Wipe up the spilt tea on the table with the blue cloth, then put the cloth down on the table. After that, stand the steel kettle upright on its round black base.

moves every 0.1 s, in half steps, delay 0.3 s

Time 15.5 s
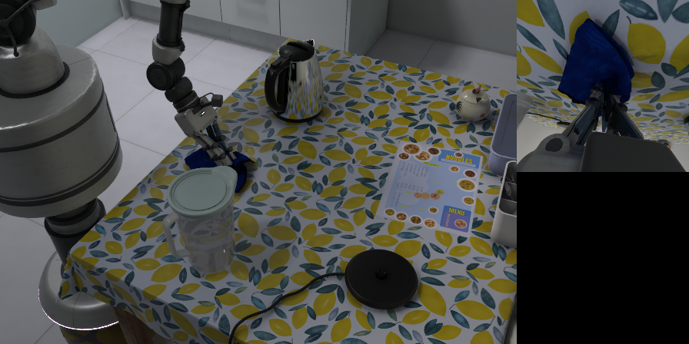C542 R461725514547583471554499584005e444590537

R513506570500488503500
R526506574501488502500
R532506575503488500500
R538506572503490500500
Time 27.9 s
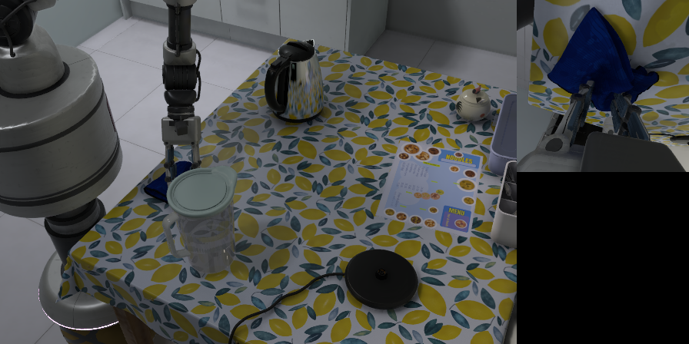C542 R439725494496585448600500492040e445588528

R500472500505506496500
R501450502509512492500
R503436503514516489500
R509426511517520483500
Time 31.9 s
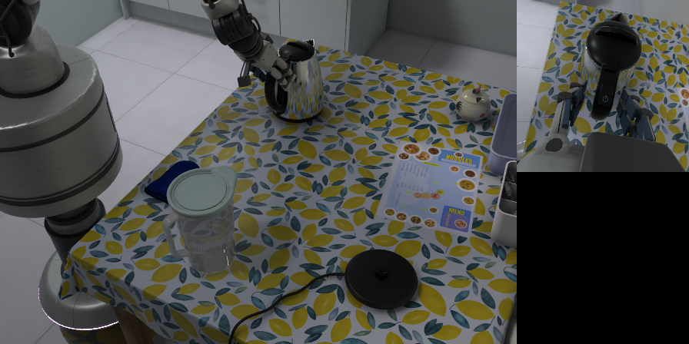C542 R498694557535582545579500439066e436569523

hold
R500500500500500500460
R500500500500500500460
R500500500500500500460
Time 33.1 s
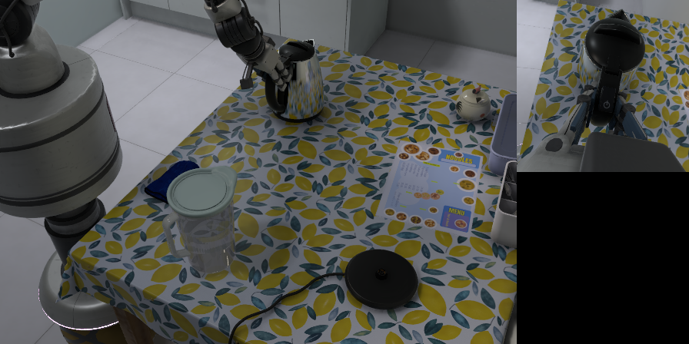C542 R499696559535582545579500439025e437571524

hold
R501492502
R501482502
R500468500
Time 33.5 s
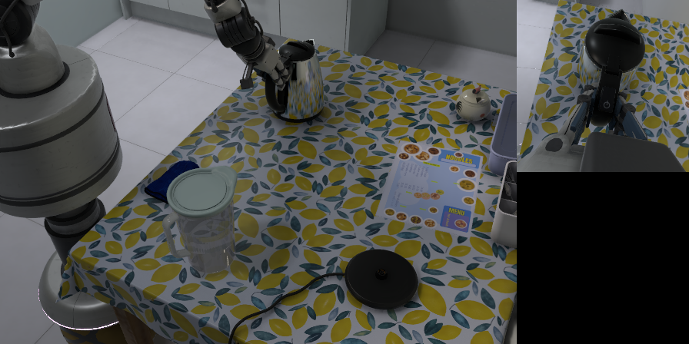C542 R499696559535582545579500439023e437571524

R500458500
R502458499
R502466499
hold
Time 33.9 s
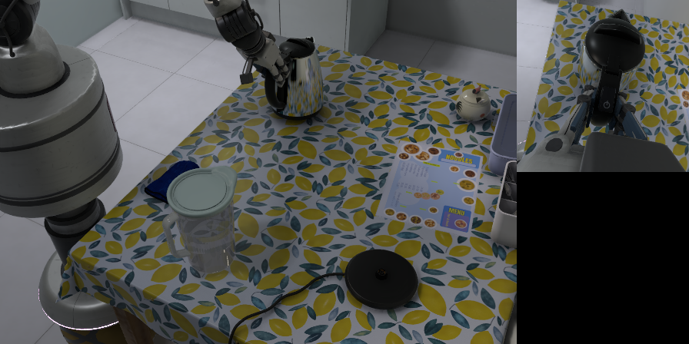C542 R499692559534583544579500439023e436569525

R500492500
hold
R500496500503500497500
hold
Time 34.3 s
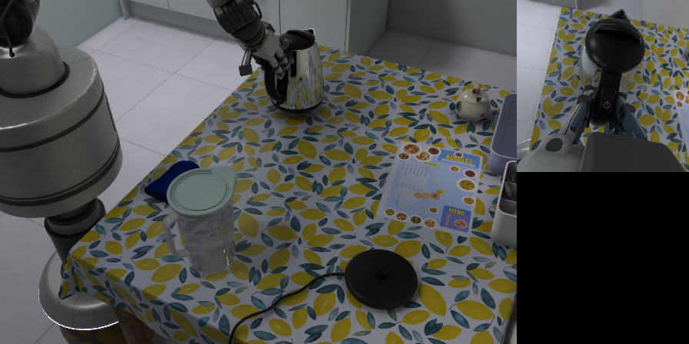C542 R499687559534583544579500439023e433565524

hold
R502490490503502497500
R504486476503506497500
R507480458503510497500
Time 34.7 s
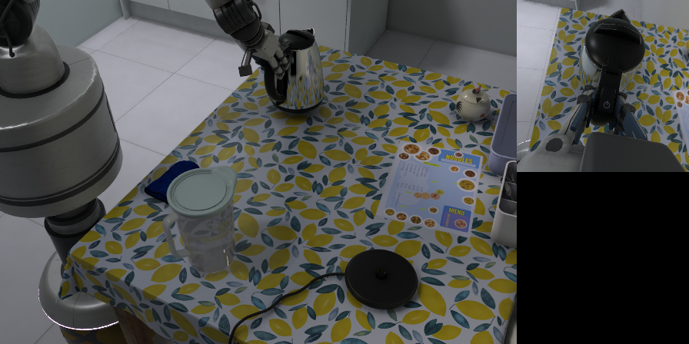C542 R499687559535582545579500439023e433565524

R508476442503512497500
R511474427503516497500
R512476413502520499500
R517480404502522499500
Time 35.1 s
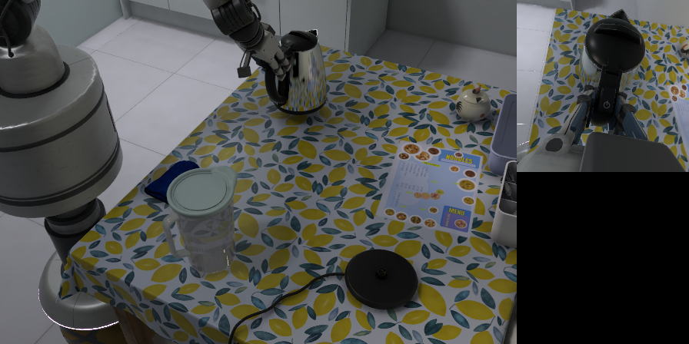C542 R500685553537582544576500435023e432564522

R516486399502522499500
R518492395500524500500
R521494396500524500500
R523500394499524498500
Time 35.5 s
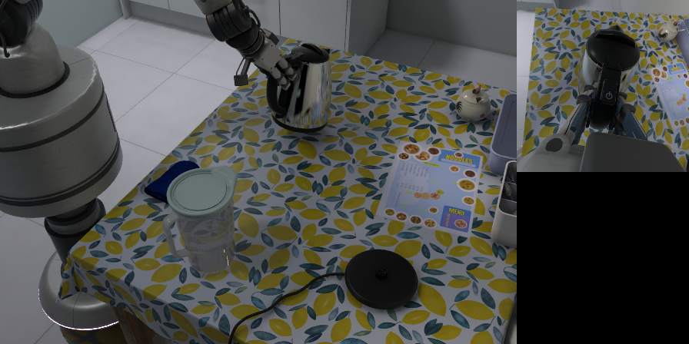C542 R503681535543581539566501425022e430560513

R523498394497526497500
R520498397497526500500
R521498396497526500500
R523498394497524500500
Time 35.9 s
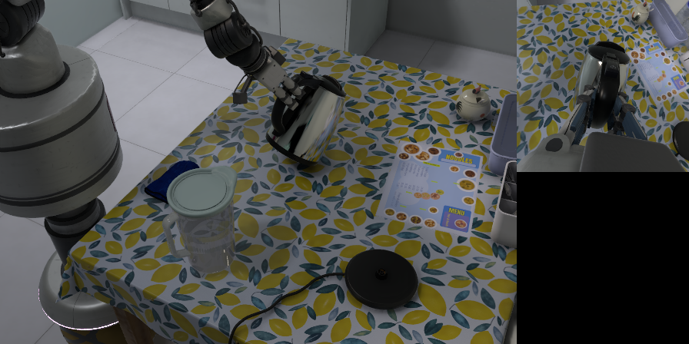C542 R507681513549581532553502415019e429561503

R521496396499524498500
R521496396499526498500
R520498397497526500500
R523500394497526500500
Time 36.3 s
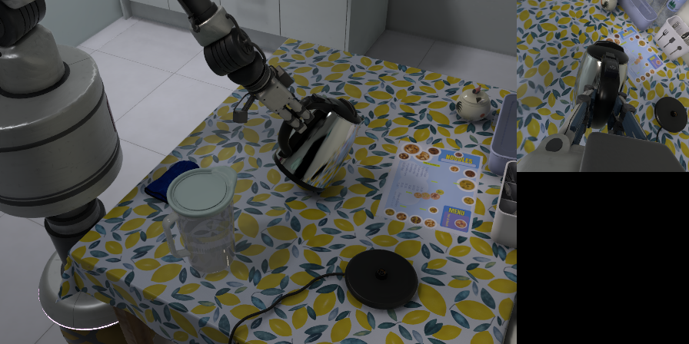C542 R511681491554581523537502407018e429563494

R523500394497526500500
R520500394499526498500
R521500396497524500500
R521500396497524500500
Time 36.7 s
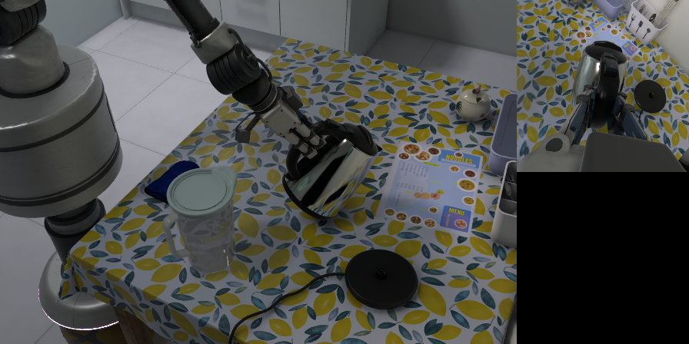C542 R516681470557581513519502402018e429567485

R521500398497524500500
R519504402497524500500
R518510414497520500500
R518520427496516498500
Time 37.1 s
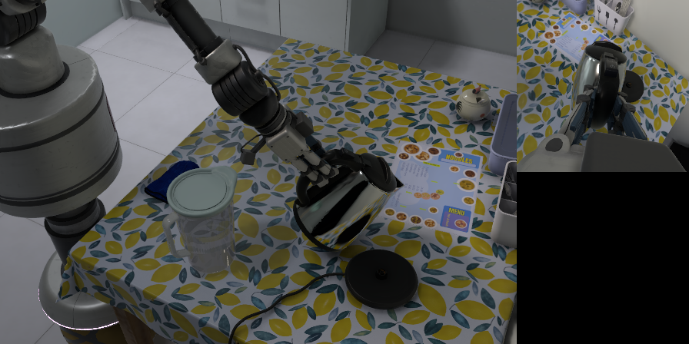C542 R520681448558581503502502400018e429573477

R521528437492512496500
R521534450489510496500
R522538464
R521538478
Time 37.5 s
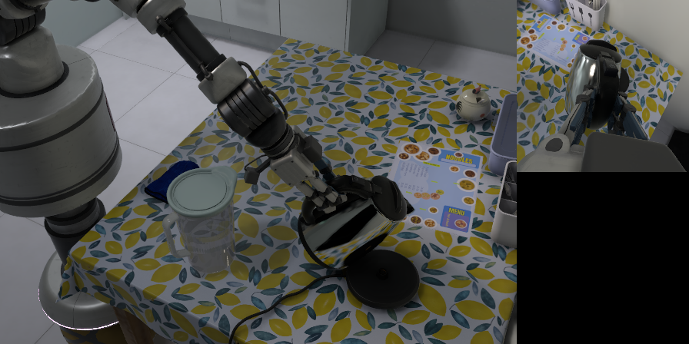C542 R522681432557582500490507401020e430581470

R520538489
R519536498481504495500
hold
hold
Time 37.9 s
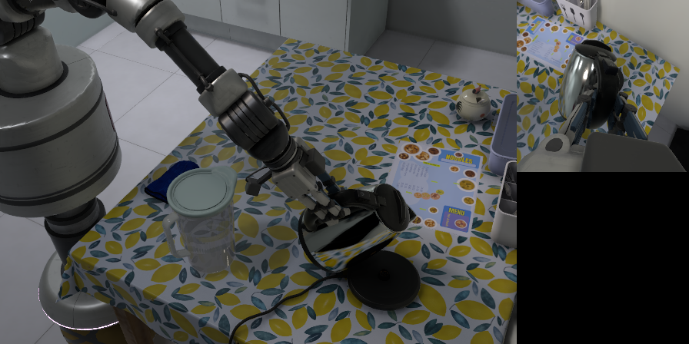C542 R522682426557583500487509401022e430586466

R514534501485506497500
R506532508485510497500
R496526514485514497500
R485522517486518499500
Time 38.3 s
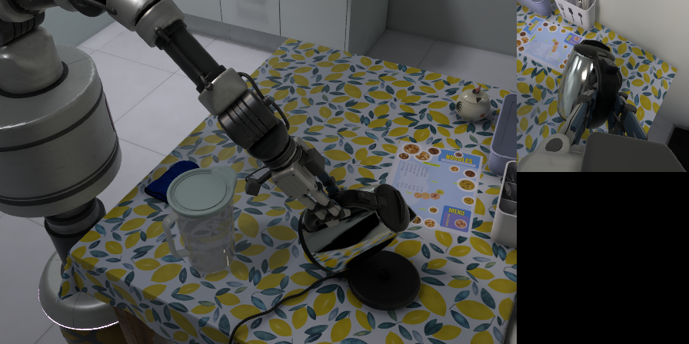C542 R522682426557582499487507401022e430586467

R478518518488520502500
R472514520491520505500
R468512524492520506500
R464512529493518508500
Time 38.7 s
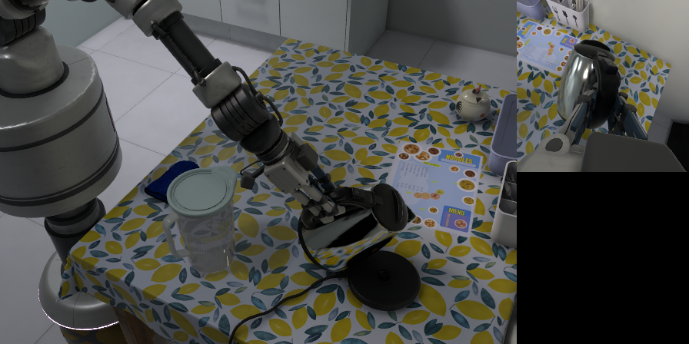C542 R520682428559580491478505403022e429580469

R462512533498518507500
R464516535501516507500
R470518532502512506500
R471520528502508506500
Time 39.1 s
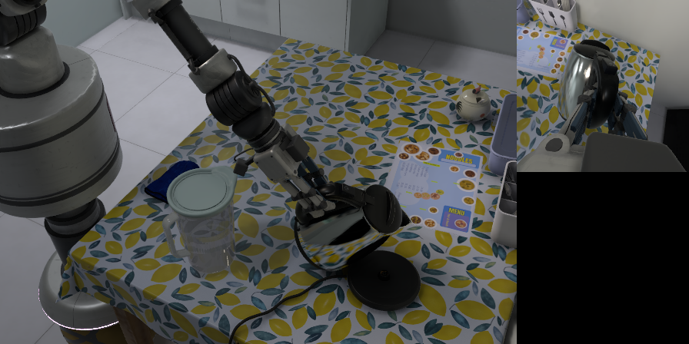C542 R516681432557580479463502407021e429574475

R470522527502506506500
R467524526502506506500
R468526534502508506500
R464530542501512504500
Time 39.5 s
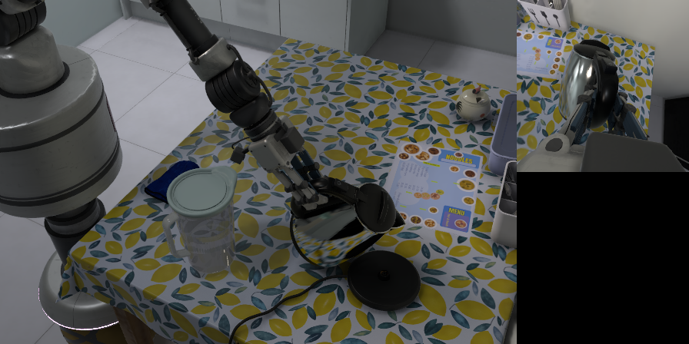C542 R514681435554580473454501411021e429571479

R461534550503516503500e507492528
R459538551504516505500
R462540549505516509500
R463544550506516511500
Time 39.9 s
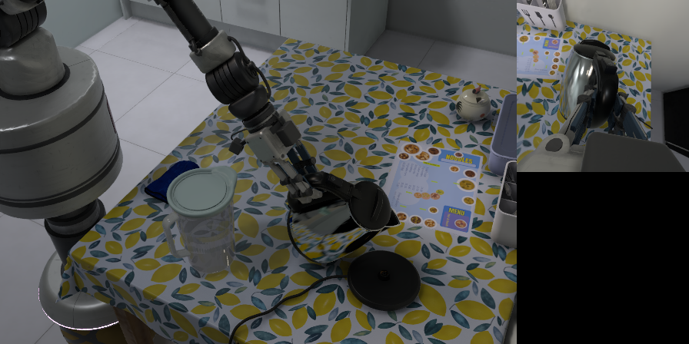C542 R511681440552579468446501416020e429569483

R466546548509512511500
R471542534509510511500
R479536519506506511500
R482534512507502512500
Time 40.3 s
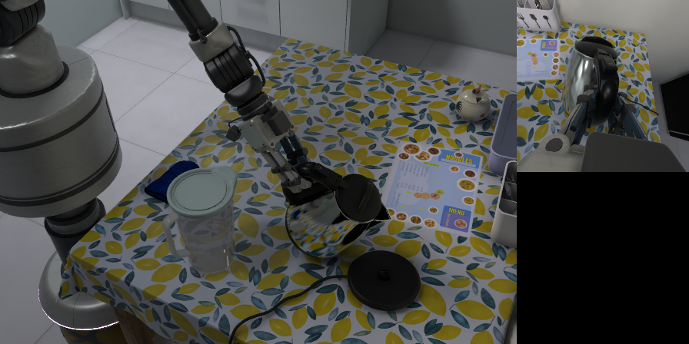C542 R507683449549578461436502423021e431567489

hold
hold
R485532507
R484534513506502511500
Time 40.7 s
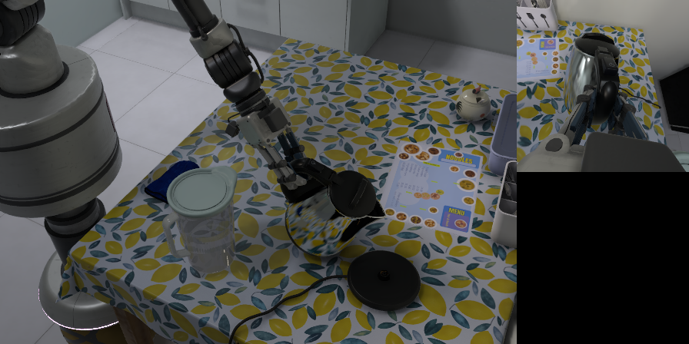C542 R506684451548578459433502426021e432567492

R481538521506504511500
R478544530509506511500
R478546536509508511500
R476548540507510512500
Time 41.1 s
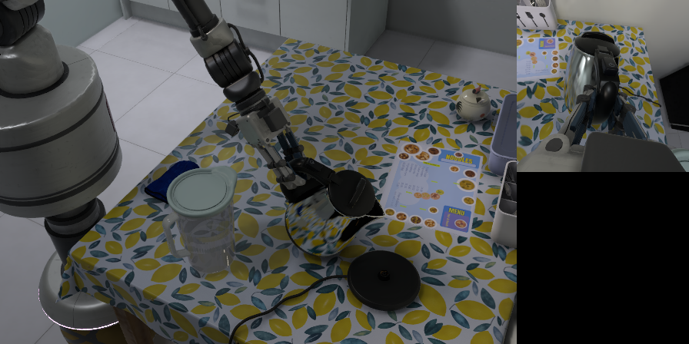C542 R506684452547578458432502427021e432567492

R477546539506512511500
R480544539506510508500
R479542538506508508500
R479540535506506508500
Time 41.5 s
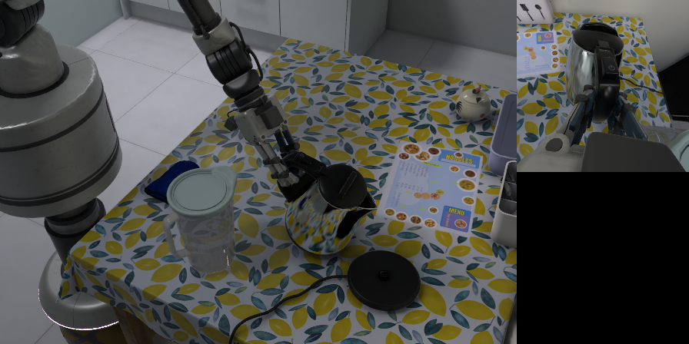C542 R503689459543579456427502432022e434568496

R481540534506506508500
R481538531
R481536528505502506500
R482536525505502506500
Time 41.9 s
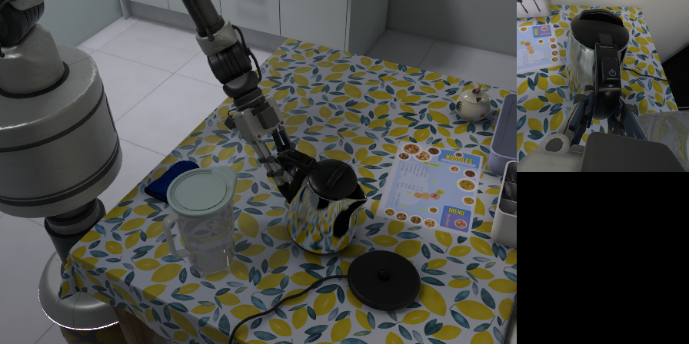C542 R501695466540579454423502436022e437571501

R484534521
R485528517
R484526515
R485520510509502508500
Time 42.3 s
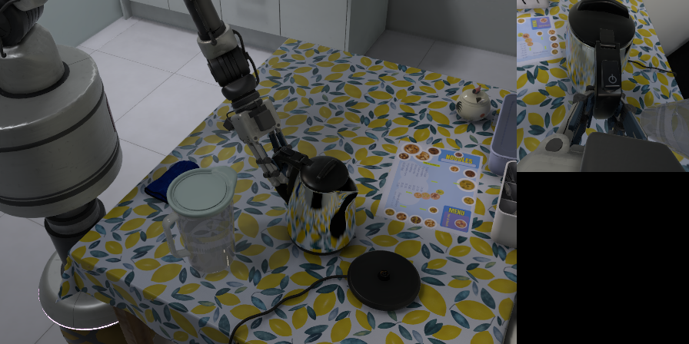C542 R499700471540579453422502437022e439575505

hold
hold
hold
R494508499508502509519
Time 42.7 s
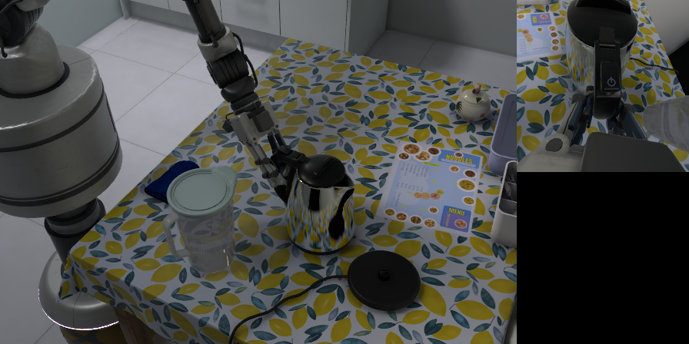C542 R498703473540578452422501437022e441577507

R497504500
R499500498507502505500
hold
hold
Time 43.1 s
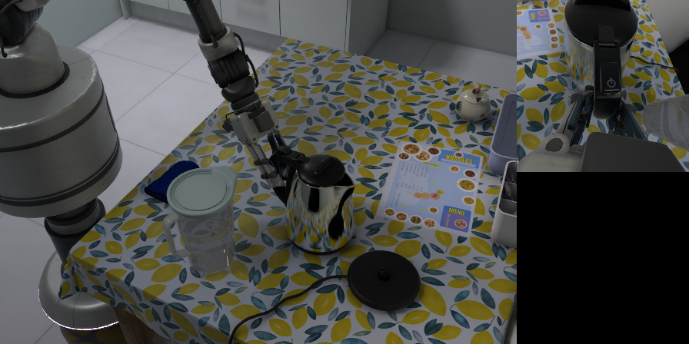C542 R497703473537580453422499437030e441577507

hold
hold
hold
R503498500500496500500
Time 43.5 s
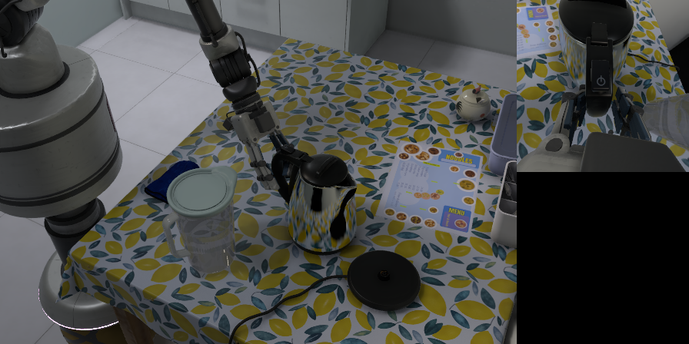C542 R497703473536581454422500438046e440576506

R506494498500494500504
R509488498500490500500
R512484498500488500506
R509484498500488500500
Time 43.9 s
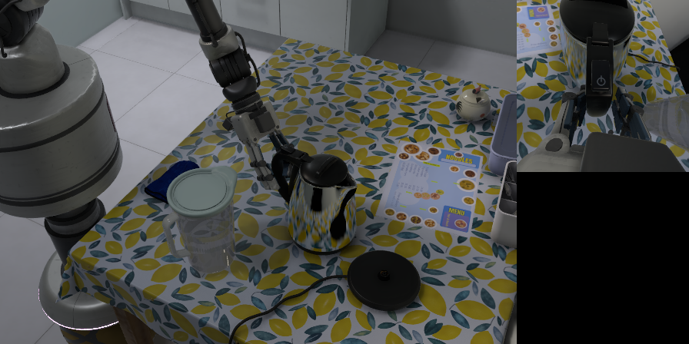C542 R498703473537581455423500437046e440576506

R510484497502488499500
R509484498502488499500
R512484498502488499505
R510484500500488500500
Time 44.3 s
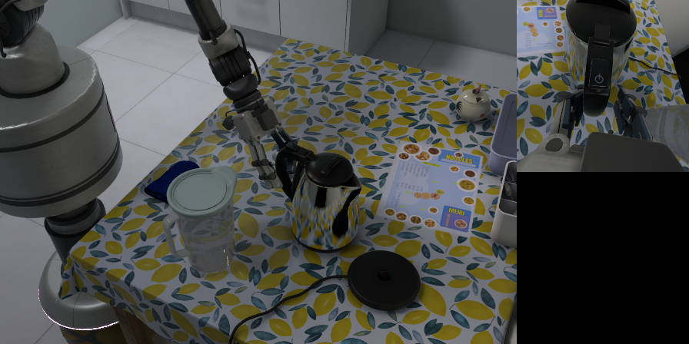C542 R499700473539582458428499431053e439574505

R510486497500488500500
R510486497500488497500
R509486498500490497500
hold
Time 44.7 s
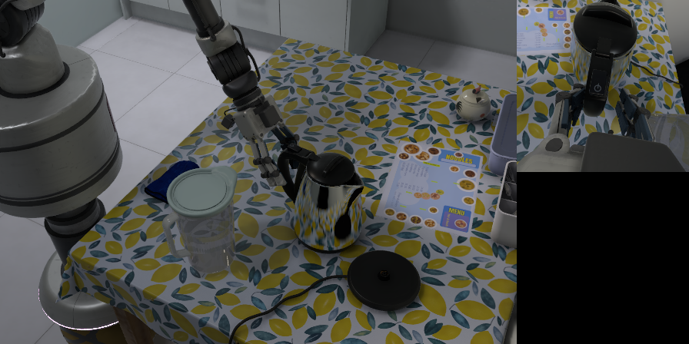C542 R501698472542582462434499425061e438572503

hold
hold
R501498502500498500460
R501498502500500500460
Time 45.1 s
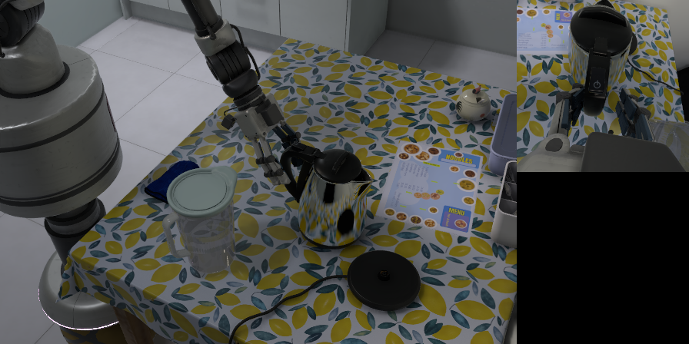C542 R503696472545582464438500422062e436571501

R502498499502500499460
R500498500502500499460
R500500500500500500460
R500500500499500498460
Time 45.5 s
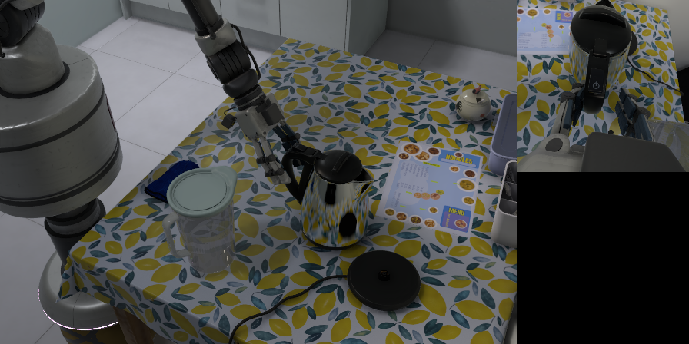C542 R503696472545582464438500422056e436570502

R500498500499500498465
R500498500
hold
hold
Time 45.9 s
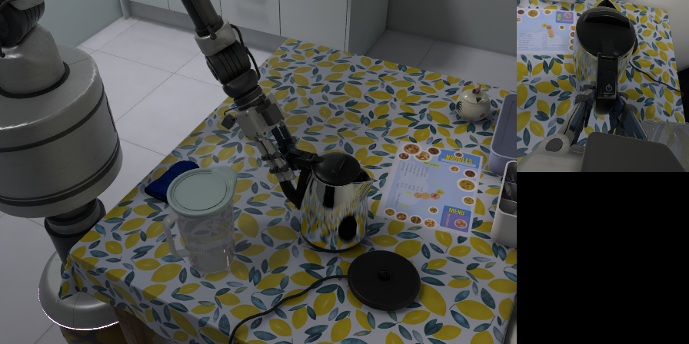C542 R503696472545582464438500421030e436571501

hold
hold
R500490500
R500480500
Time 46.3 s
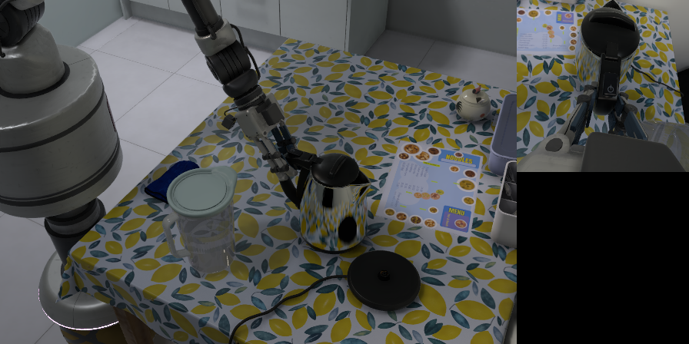C542 R503696472545582464438500421026e437571502

R500466500
R503458500
R503456500
R501466502
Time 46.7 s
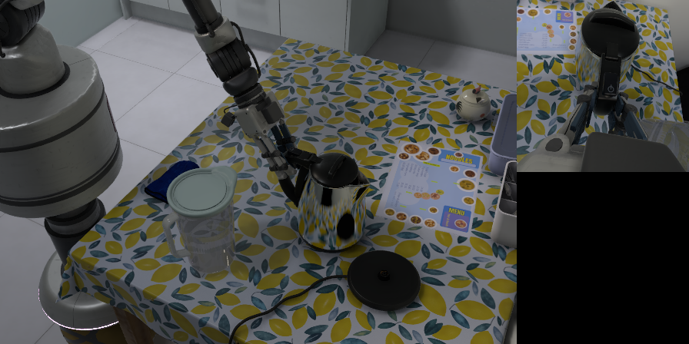C542 R502694472544583465438500421025e436569502

R501480502
hold
hold
hold
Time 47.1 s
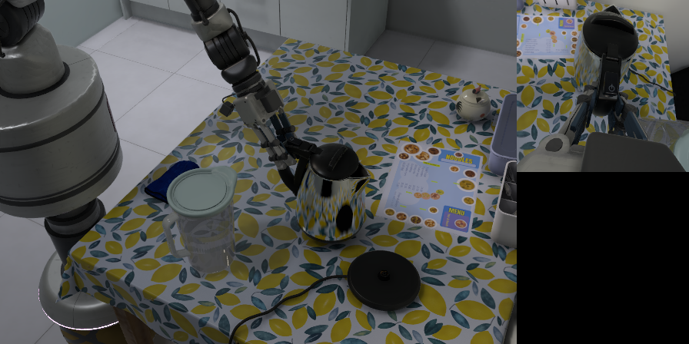C542 R502687472544583465438500421025e432564502

R502494499499500496500
R503490497
R507484492497502497500
R513478482495502497500
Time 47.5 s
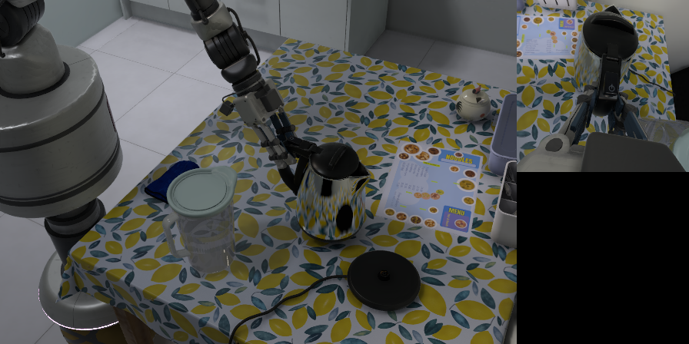C542 R503687472544582465438500421025e432564502

R523474468495502497500
R535474454495504497500
R546476439493504495500
R554482430492504493500
